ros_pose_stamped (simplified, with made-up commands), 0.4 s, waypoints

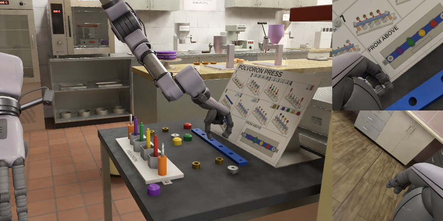R 620 59 124, 0 0 -100, 100 0 0, 96, tips 15 -12 123, 26 105 124, 5 106 125, -16 106 122, -40 102 103. L 251 657 43, 0 0 -100, -3 -100 0, 45, tips 15 -17 124, 23 -77 125, 5 -77 125, -11 -40 66, -27 -37 60. Base. Camera 1143 117 397, -90 35 -25, 37 93 0
right_pose: {position: {x: 0.6199, y: 0.0591, z: 0.1236}, orientation: {x: 0.707, y: 0.707, z: 0.000, w: 0.000}}
right_gripper: {position: 0.0960}
right_thumb: {thumb_x: 0.0150, thumb_y: -0.0120, thumb_z: 0.1231}
right_index: {index_x: 0.0259, index_y: 0.1054, index_z: 0.1244}
right_middle: {middle_x: 0.0050, middle_y: 0.1063, middle_z: 0.1253}
right_ring: {ring_x: -0.0161, ring_y: 0.1062, ring_z: 0.1217}
right_little: {little_x: -0.0397, little_y: 0.1020, little_z: 0.1032}
left_pose: {position: {x: 0.2514, y: 0.6574, z: 0.0435}, orientation: {x: 1.000, y: -0.016, z: 0.002, w: 0.000}}
left_gripper: {position: 0.0451}
left_thumb: {thumb_x: 0.0147, thumb_y: -0.0167, thumb_z: 0.1241}
left_index: {index_x: 0.0232, index_y: -0.0765, index_z: 0.1254}
left_middle: {middle_x: 0.0050, middle_y: -0.0770, middle_z: 0.1250}
left_ring: {ring_x: -0.0113, ring_y: -0.0400, ring_z: 0.0658}
left_little: {little_x: -0.0270, little_y: -0.0374, little_z: 0.0597}
base: {forward: 0.0000, left: 0.0000, turn_left: 0.000}

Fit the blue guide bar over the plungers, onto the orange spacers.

right_pose: {position: {x: 0.6199, y: 0.0588, z: 0.1236}, orientation: {x: 0.707, y: 0.707, z: 0.000, w: 0.000}}
left_pose: {position: {x: 0.2513, y: 0.6565, z: 0.0112}, orientation: {x: 1.000, y: -0.017, z: 0.001, w: 0.000}}
left_thumb: {thumb_x: 0.0148, thumb_y: -0.0166, thumb_z: 0.1242}
left_index: {index_x: 0.0232, index_y: -0.0763, index_z: 0.1256}
left_ring: {ring_x: -0.0115, ring_y: -0.0399, ring_z: 0.0659}
